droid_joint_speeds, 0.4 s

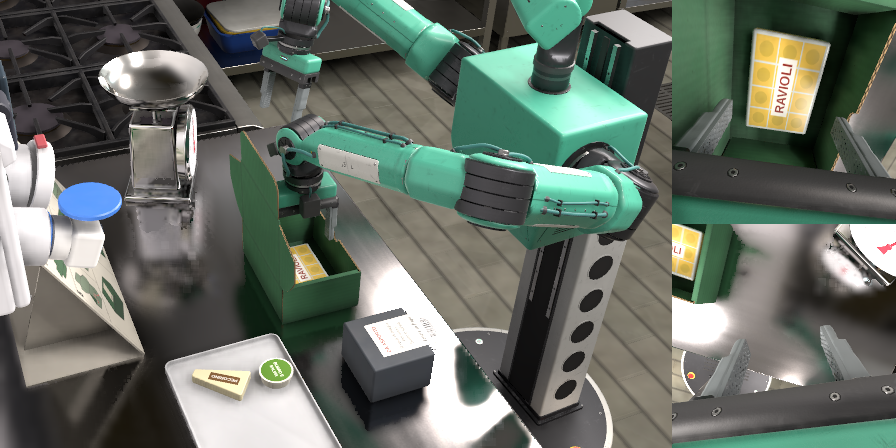R joints 130 59 -103 120 -71 87 -145, 491 -258 209, 24 9 -97, 42 -91 2, 70. L joints 117 15 -111 93 116 -77 -23, 564 1 96, 0 1 -100, -100 6 1, 98. Torso joints 526. Base. Camera 1144 1172 1115, -39 -70 -60, -89 45 5

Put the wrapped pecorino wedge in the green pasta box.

[0.00, 0.00, 0.00, 0.00, 0.00, 0.00, 0.00, 0.36, 0.22, 0.38, -0.01, 0.24, 0.09, -0.13, 0.17, 0.16, 0.001, 0.000, 0.000, 0.000]
